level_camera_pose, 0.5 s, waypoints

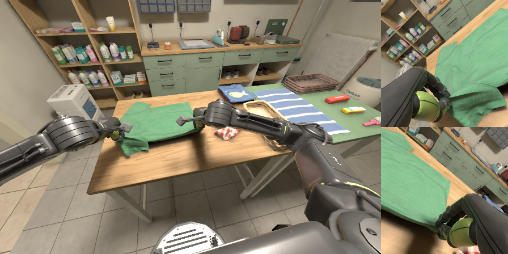R 34 402 399, -3 99 15, -21 -16 97, 0, tips 15 50 120, 25 54 126, 3 55 126, -12 48 122, -28 49 109. L -274 385 323, -4 99 16, 21 17 -96, 0, tips 16 -46 121, 19 -60 125, 4 -58 125, -13 -54 122, -28 -55 110. Base. Head -12 45. Camera 471, 0 71 71, 100 0 0
R508600350497599515479484597000t500500500i500500500m500500500r500500500l500500500 L431596331496599516521517404000t500500500i500500500m500500500r500500500l500500500 B500500500 E500500

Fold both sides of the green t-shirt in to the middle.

R511607338499600504479496598000t504521488i495480490m501490495 L434603319498600505521505402000t503476487i500520492m500508496
